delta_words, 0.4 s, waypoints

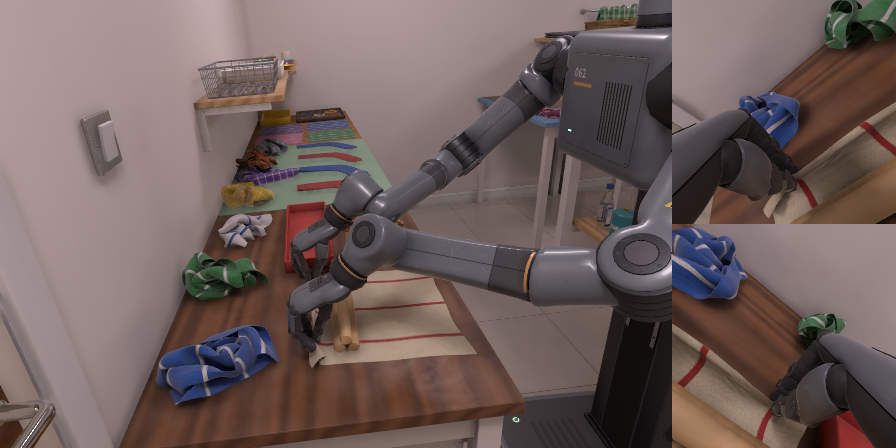R -96 494 829, -9 100 -1, -99 -9 -7, 0, tips 16 40 124, 24 49 124, 6 50 125, -13 48 121. L -82 493 628, -9 100 -1, 99 9 7, 0, tips 15 -40 125, 24 -52 125, 6 -50 125, -13 -48 121. Base. Camera 1325, -3 41 91, 100 8 0

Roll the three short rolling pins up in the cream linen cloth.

R right 1 up 2 away 2 tipaway 0t505529487i498483493m500490495r500500500 L up 3 near 1 tipleft 1t505469487i498519492m500509496r500500500
